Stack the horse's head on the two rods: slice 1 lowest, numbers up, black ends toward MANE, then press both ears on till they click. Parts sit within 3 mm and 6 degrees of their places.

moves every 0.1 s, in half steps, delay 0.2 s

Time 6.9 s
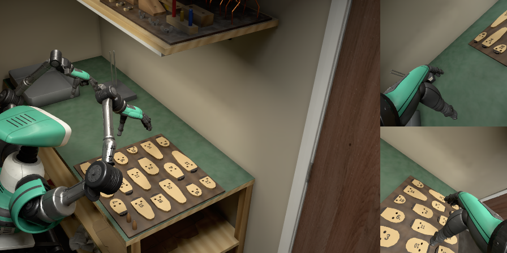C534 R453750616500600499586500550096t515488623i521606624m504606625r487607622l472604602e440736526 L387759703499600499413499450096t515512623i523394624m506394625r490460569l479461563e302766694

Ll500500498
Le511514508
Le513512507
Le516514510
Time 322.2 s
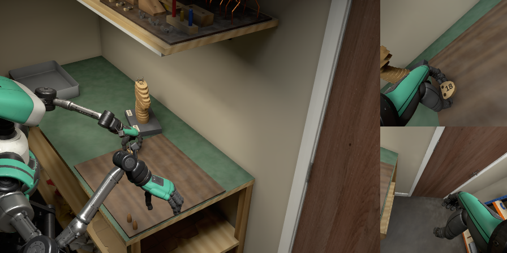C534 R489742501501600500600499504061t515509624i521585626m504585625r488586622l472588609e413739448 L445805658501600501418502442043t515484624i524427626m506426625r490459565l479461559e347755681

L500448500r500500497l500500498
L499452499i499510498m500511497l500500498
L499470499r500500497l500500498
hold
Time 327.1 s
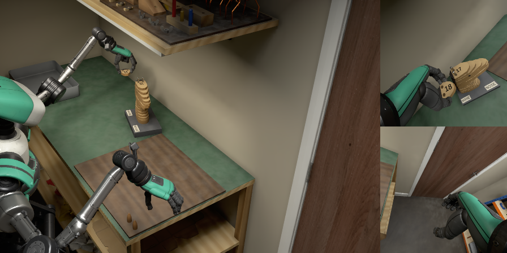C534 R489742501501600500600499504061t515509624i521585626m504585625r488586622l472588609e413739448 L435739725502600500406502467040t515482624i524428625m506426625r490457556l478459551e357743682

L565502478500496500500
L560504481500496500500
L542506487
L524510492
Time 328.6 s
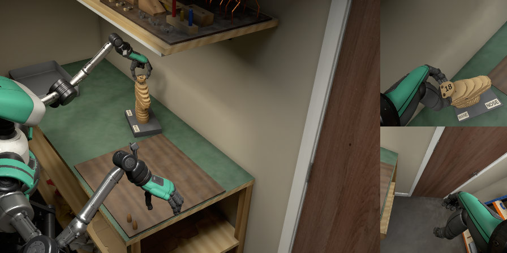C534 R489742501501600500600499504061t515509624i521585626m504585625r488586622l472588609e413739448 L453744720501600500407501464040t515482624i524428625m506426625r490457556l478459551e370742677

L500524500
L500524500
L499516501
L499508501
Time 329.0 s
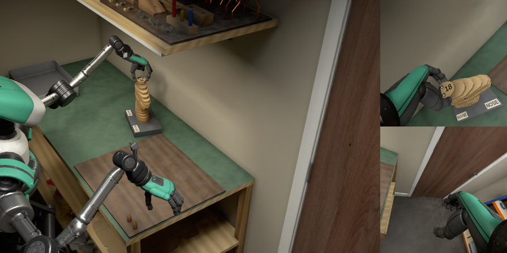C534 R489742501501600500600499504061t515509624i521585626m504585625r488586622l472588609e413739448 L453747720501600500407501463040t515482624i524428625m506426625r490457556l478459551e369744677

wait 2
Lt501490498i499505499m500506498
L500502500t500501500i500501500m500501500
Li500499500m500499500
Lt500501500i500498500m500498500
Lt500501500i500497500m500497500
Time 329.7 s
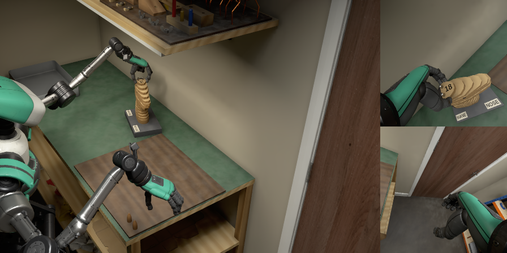C534 R489742501501600500600499504061t515509624i521585626m504585625r488586622l472588609e413739448 L453749720501600500407501463041t515483624i524428625m506426625r490457556l478459551e368746677

L500496500t500502500i500497500m500497500
L499484501t500506500i500492500m500494500r500500503l500500502
L499470499t500504500r500501504l500501503
L506466478r500502507l501502506
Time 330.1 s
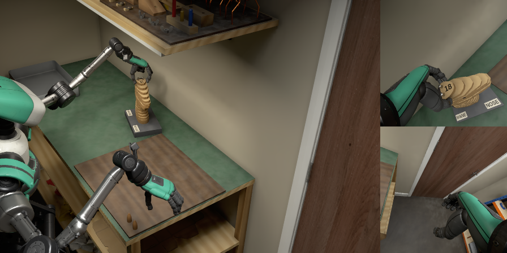C534 R489742501501600500600499504061t515509624i521585626m504585625r488586622l472588609e413739448 L453749720501600500407501463047t515485624i524424625m506423625r490457556l478459551e368746677

L516472450500502500500
L526482421500504500500r500499503l500500503
L532488402500506500500r500500502l500500502
L534494394500506500500r500500502l500500502
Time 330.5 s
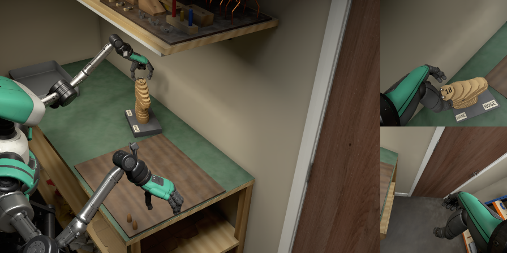C534 R489742501501600500600499504061t515509624i521585626m504585625r488586622l472588609e413739448 L454743716501600500407501463056t515489624i524418625m506418625r490459563l479461556e370744676

L534500391500506500500r500501502
L533504392499506501500
L531506391499506501500
L529508391500506500500
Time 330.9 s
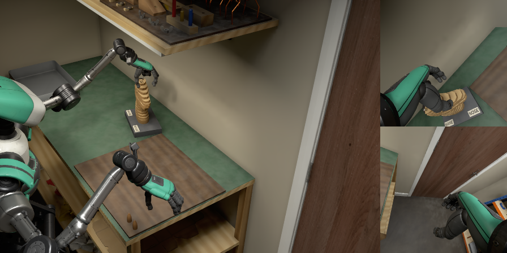C534 R489742501501600500600499504061t515509624i521585626m504585625r488586622l472588609e413739448 L461742694502600501406502467057t515489624i524418625m506418625r490459565l478460559e374748674

L527514390500506500500
L526518391497506500500
L523522391497506500500e526514475
L519524393500506500500
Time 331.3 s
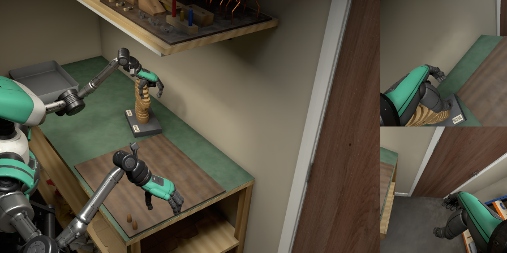C534 R489742501501600500600499504061t515509624i521585626m504585625r488586622l472588609e413739448 L468744672501600501404501471057t515489624i524418625m506418625r490460566l478460559e381751669

L516528393500506500500
L512532392
L510534393499504501500
L509536395499506501500
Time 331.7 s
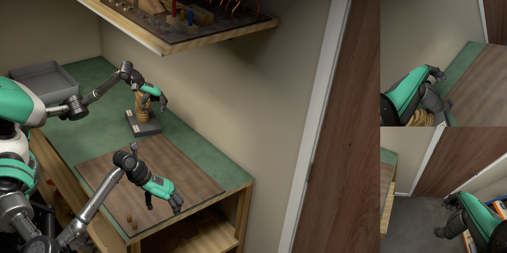C534 R489742501501600500600499504061t515509624i521585626m504585625r488586622l472588609e413739448 L472749649501600501403501475057t515489624i524418625m506418625r490460566l478460559e386755663

L507538393500506500500
L505542394500506500500
L500542395
L498542395497504500500
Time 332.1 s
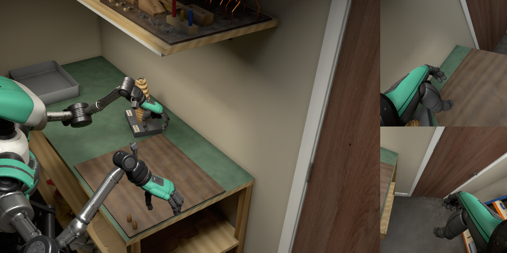C534 R489742501501600500600499504061t515509624i521585626m504585625r488586622l472588609e413739448 L475757627500600500402501478057t515489624i524418625m506418625r490460566l478460559e391760655

L495542395500506500500
L491544397500506500500e515518460
L485542397500506500500
L479542398
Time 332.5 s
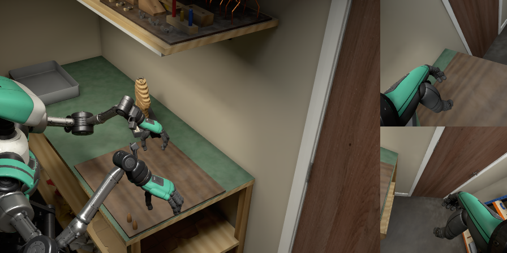C534 R489742501501600500600499504061t515509624i521585626m504585625r488586622l472588609e413739448 L475766605500600500402500482057t515489624i524418625m506418625r490460566l478460559e395765646

L474538398500504500500e513500471
L465538398499506499500e515478489
L458536403497506500500e517466494
L453538406499506501500e519468485
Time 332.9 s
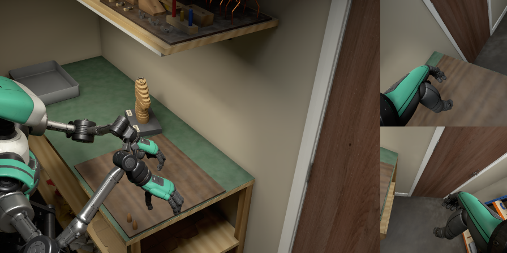C534 R489742501501600500600499504061t515509624i521585626m504585625r488586622l472588609e413739448 L471775583500600500401500485057t515489624i524418625m506418625r490460566l478460559e398767637

L449536408e517486469
L446538411499504501500e512508457
L448538418499504501500
L459536436500504500500
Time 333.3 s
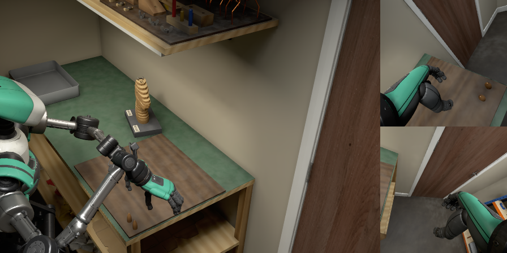C534 R489742501501600500600499504061t515509624i521585626m504585625r488586622l472588609e413739448 L462783563500600500401500489057t515489624i524418625m506418625r490460566l478460559e402762634

L468530455
L482524475499502501500
L489520488499502501500
hold
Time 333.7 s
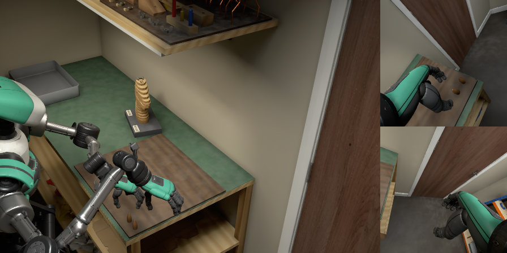C534 R489742501501600500600499504061t515509624i521585626m504585625r488586622l472588609e413739448 L453790549500600500400500491057t515489624i524418625m506418625r490460566l478460559e403765625

hold
hold
hold
L500500500
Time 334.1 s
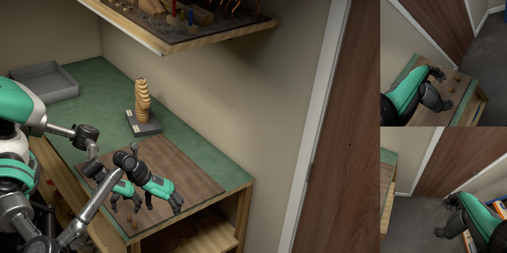C534 R489742501501600500600499504061t515509624i521585626m504585625r488586622l472588609e413739448 L452793547500600500400500492057t515489624i524418625m506418625r490460566l478460559e403767625

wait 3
L501502501t500495500i500505500m500505500
L504504501
L506506503t500495500i500505500m500505500
L504506501t500496500i500505500m500505500
L504508501t500496500i500505500m500505500
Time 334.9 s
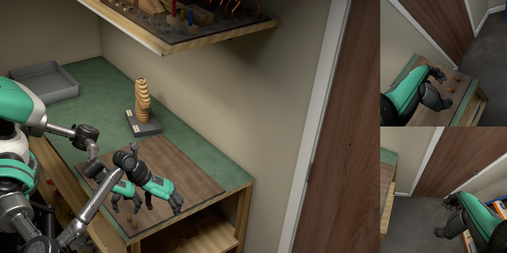C534 R489742501501600500600499504061t515509624i521585626m504585625r488586622l472588609e413739448 L452794547500600500400500492048t515485624i524422625m506422625r490460566l478460559e402767625

L504508501t500496500i500505500m500505500
L504514501t500496500i500505500m500505500
L501520501t500496500i500505500m500505500
L500530500t500496500i500505500m500505500
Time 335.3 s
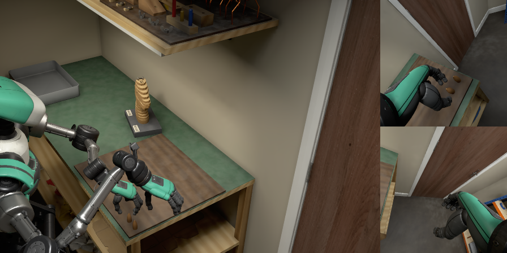C534 R489742501501600500600499504061t515509624i521585626m504585625r488586622l472588609e413739448 L453795548500600500400500492038t515480624i524428625m506428625r490460566l478460559e402767625

L499534499t500496500i500505500m500505500
L500528500t500496500i500505500m500505500
L500516500t500496500i500505500m500505500
L500508500t500496500i500505500m500505500
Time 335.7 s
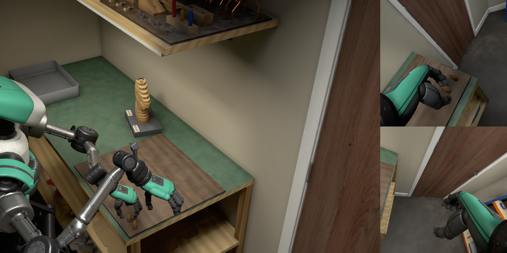C534 R489742501501600500600499504061t515509624i521585626m504585625r488586622l472588609e413739448 L453802548500600500400500492026t515476624i524434625m506434625r490460566l478460559e401770625

Lt500495500i500505500m500505500
Lt500495500i500506500m500505500
Lt500495500i500506500m500506500
Lt499500500i500506500m500501500
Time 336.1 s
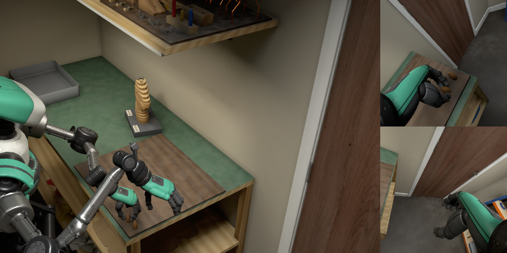C534 R489742501501600500600499504061t515509624i521585626m504585625r488586622l472588609e413739448 L453803548500600500400500492015t515470624i524441626m506441626r490460566l478460559e400771625

Lt500496499i499502499m500502499
Lt501489497i499503498m500504497r500500498l501500499
Lt502485496i498504498m500506497r500500497l501500497
Lt501489497m500505498
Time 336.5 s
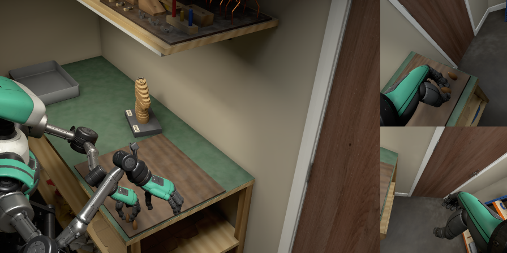C534 R489742501501600500600499504061t515509624i521585626m504585625r488586622l472588609e413739448 L453803548500600500400500492012t515470625i524444626m506443626r490460566l478460559e400771625

L499498499r500500497l500500498
L499492499i499505498r500500497l500500498
L500484500m499506497l500500498e506488503
L500474500r500500497l501499498
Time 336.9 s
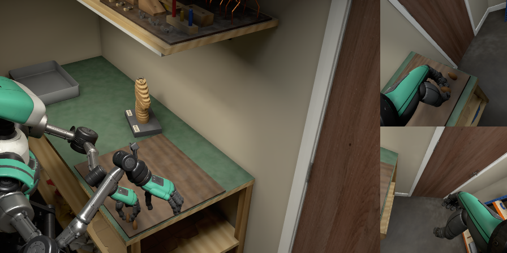C534 R489742501501600500600499504061t515509624i521585626m504585625r488586622l472588609e413739448 L453803548500600500400500492011t515468624i524443626m507442626r490460562l479460556e400771625

L499466501
L499460501m500505498r500499497l500499498
L500460500
L499474499
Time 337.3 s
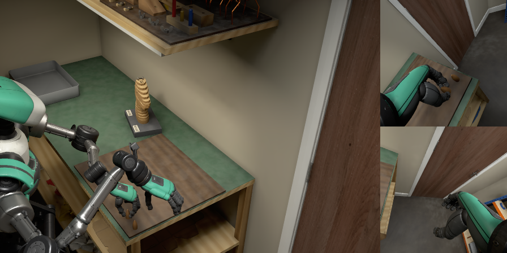C534 R489742501501600500600499504061t515509624i521585626m504585625r488586622l472588609e413739448 L453797548500600500400500492011t515469624i524444625m506443625r490460559l479459553e402768625

Lr499499499l500499499
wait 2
Lr500499499l500500499
L500498503
L499486516500496500500
L500472535500490500500e502486521
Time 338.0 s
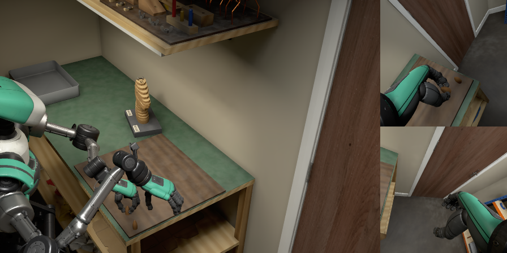C534 R489742501501600500600499504061t515509624i521585626m504585625r488586622l472588609e413739448 L453793548500600500400500492011t515469624i524444625m506442625r490458556l478458551e403766625

L497460562500482500500e505462548
L497456584500478500500e502442569
L498456598500476500500e492450574
L497460602500476500500t501488496m499506497r500499500e482472570
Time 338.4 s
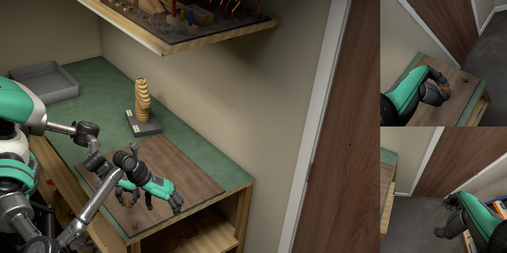C534 R489742501501600500600499504061t515509624i521585626m504585625r488586622l472588609e413739448 L453788554500600500401500485011t515469624i524444625m506442625r490458556l478458551e403763630

L497462605500476500500t501487496i499506498m499507497e478472569
L498462603501476501500t501486496e475448575
L498460603501476501500e470426578
L497462605501476501500e462432571
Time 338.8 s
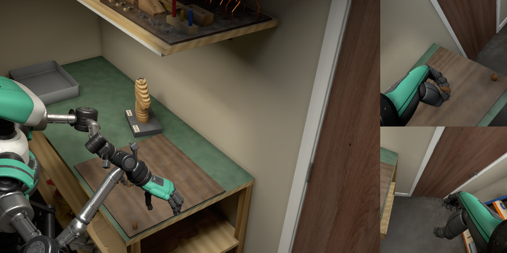C534 R489742501501600500600499504061t515509624i521585626m504585625r488586622l472588609e413739448 L452780575501600499405500468010t515468624i524444625m506443625r490457556l478458551e400755645

L497462605500474500500t501487496i498507497e457444566
L497464605500474500500e453454558
L498464603501476501500e453468552
L498462603501476501500e451478548
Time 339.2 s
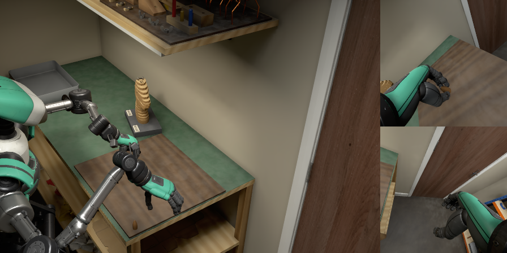C534 R489742501501600500600499504061t515509624i521585626m504585625r488586622l472588609e413739448 L452772597501600500412500452010t515468624i524444625m505443625r490457556l478458551e392742660

L498462603499476501500
L497462605500476500500
L497462605501476501500
L498464603501474501500
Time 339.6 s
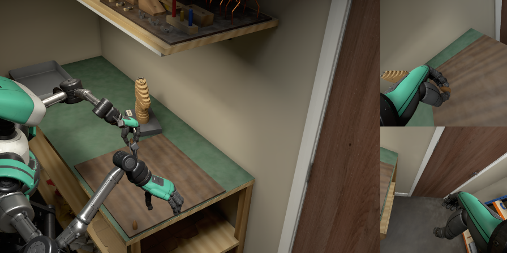C534 R489742501501600500600499504061t515509624i521585626m504585625r488586622l472588609e413740448 L451765619500600499422500437010t515468624i524443625m505443625r490457556l478458551e381736670

L498464603500474500500e461486522
L498464603500476500500e459480522
L497462605501476499500e467484516
L497464605503476500500e472490513
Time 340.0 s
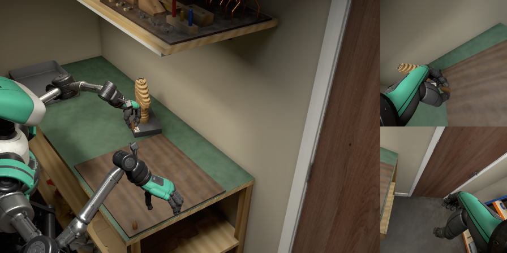C534 R489742501501600500600499504061t515509624i521585626m504585625r488586622l472588609e413739448 L450757641500600499435499424010t515468624i524443625m505443625r490457556l478458551e372734676

L498464603500476500500e478490510
L497462602500476500500e483486506
L497464602501474501500e487490505
L497462605503474500500e493486502
